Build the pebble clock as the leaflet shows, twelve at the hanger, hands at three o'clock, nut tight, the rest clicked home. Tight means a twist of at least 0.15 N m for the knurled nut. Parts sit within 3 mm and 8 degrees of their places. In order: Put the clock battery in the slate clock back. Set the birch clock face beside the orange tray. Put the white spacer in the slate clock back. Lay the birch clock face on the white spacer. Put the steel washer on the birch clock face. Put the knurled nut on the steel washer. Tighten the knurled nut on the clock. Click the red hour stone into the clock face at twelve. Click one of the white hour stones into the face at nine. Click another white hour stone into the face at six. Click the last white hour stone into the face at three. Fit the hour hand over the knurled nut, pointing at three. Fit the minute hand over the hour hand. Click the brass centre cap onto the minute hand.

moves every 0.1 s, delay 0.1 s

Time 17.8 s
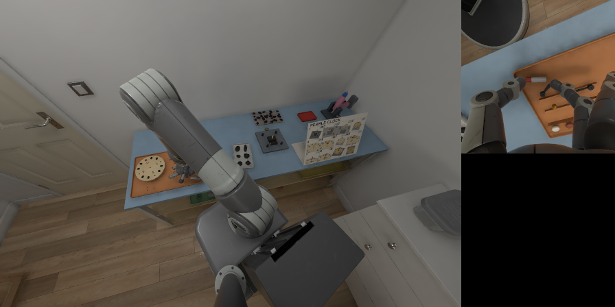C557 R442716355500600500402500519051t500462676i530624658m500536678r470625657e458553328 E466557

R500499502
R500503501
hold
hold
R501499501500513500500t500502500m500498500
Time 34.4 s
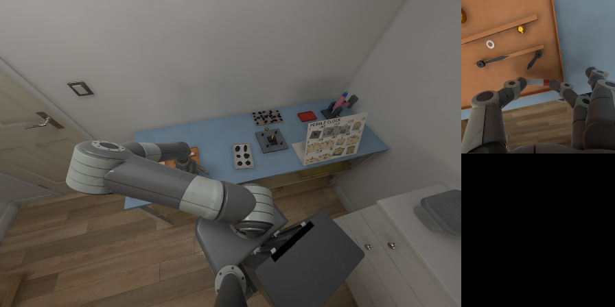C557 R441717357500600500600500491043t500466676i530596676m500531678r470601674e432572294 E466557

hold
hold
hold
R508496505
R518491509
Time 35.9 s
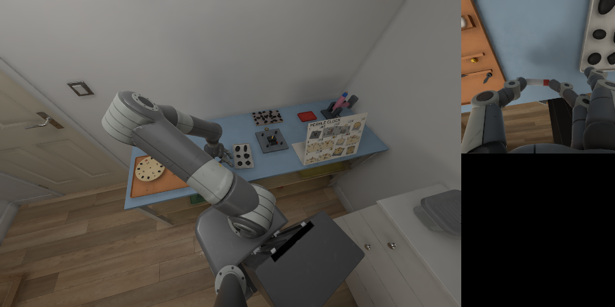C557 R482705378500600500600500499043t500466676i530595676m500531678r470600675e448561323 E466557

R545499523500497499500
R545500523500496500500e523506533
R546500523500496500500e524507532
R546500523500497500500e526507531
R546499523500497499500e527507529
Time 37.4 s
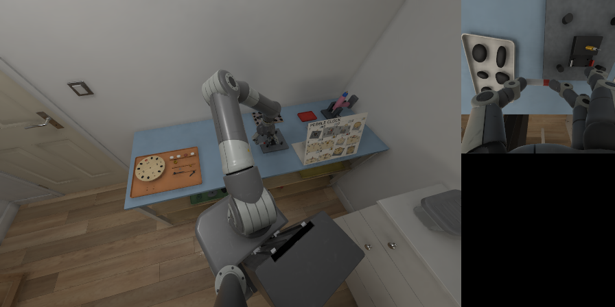C557 R559705417500600499598500520042t500466676i530595676m500531678r470600675e497576370 E466557

R539506520501498499500e530520512
R533505516e527516509
R527505513501499500500e523515507
R519507510
R511508506
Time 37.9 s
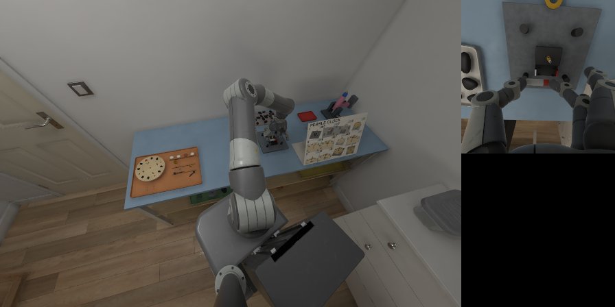C557 R579709427500600499597500523042t500466676i530595676m500531678r470600675e513588376 E466557

R505505503
hold
hold
hold
R500502500
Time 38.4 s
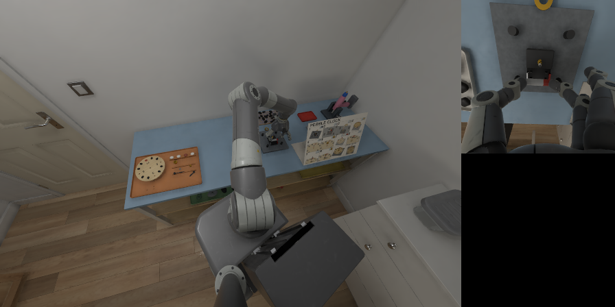C557 R582711429500600500597500523042t500466676i530595676m500531678r470600675e516591377 E466557

R501505499
R501506499500499499500
R500505500
R500505500
R501504499
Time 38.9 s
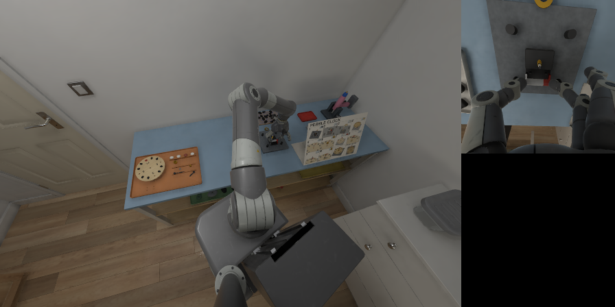C557 R583714429501600500597499524042t500466676i530595676m500531678r470600675e516592377 E466557

hold
R500501500
R499502500
R499504500
R500505500
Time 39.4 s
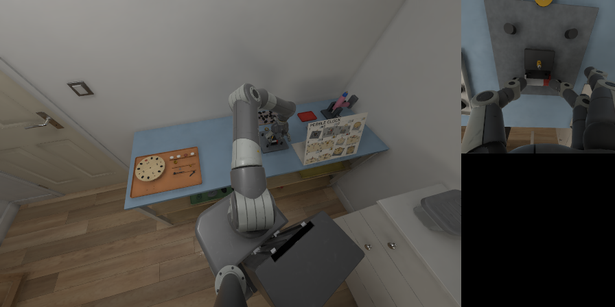C557 R583715429501600500597499524042t500466676i530595676m500531678r470600675e516593378 E466557

R500505500
R500504500
R500502500
R500501499
hold
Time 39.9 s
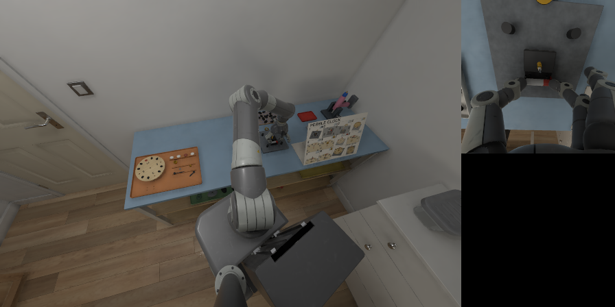C557 R583718429501600500597499524042t500466676i530595676m500531678r470600675e517594378 E466557

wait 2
R500500500t500504499m500495499
R500501500t500501500m500499500
R500502500t500498500m500501500
R500502500t500497500m500502500
Rt500496500m500504500
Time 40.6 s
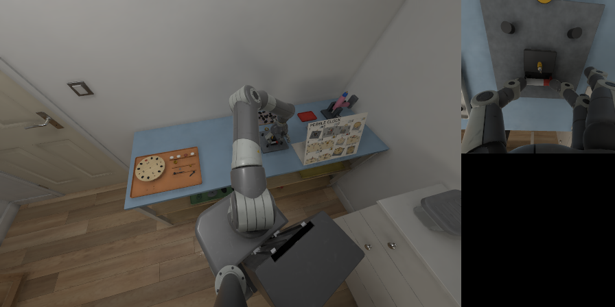C557 R583718429501600500597499524044t500465676i530595676m500533678r470600675e517595378 E466557

Rt500495500i500509496m500506500r500507496
R500493500i500517491m500504500r500514491
R502486500i500517490r500515490
R508486501i500516489m500501500r500514490
R515491503i500514489r500512491
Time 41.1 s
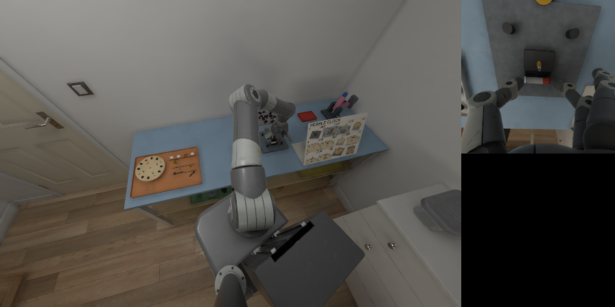C557 R583716429502600500597499524055t500460676i530609669m500538678r470611668e517593378 E466557

R520496504500501501500i500511492r500509493
R520500504
R516502503500501501500i500503498r500502498
R512503502
R506502501
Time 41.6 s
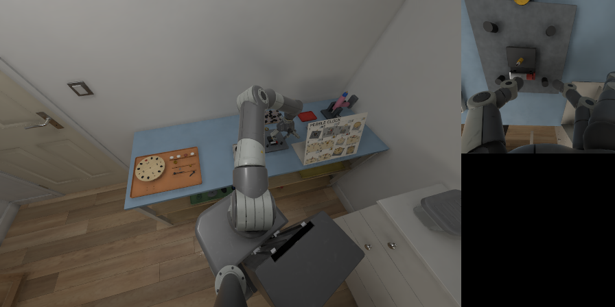C557 R592713431500600500597500523056t500459676i530624657m500538678r470624658e525595378 E466557

Rr500503497
hold
R500500500i500501499
hold
R500502500
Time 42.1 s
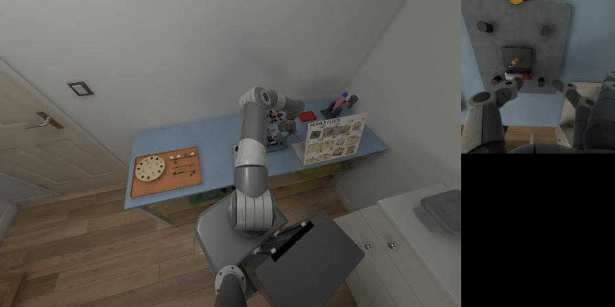C557 R594714431500600500597500523056t500459676i530624658m500538678r470622659e527596378 E466557

R500504500
R500505500
R500505500i500502498
R500504500
R500504499
